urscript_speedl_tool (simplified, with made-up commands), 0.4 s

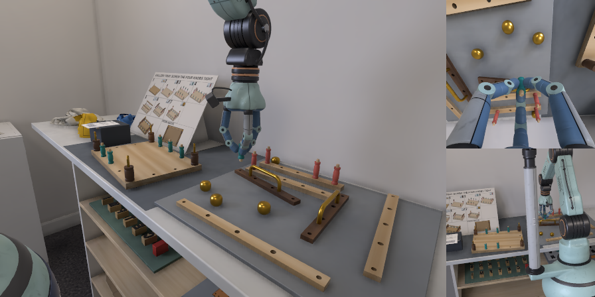R 49 172 567, 1 100 0, -17 0 99, 9, tips 0 -11 146, 11 7 146, -11 7 146. Base. Camera 284, 1 30 96, 100 -3 0

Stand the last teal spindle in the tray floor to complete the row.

speedl(in_tool([0.211, 0.078, 0.011, 0.00, 0.00, 0.00]), a=5)
rq_move(255)
set_thumb([0.000, 0.000, 0.000])
set_index([0.000, 0.000, 0.000])
set_middle([0.000, 0.000, 0.000])
set_base([0.000, 0.000, 0.000])
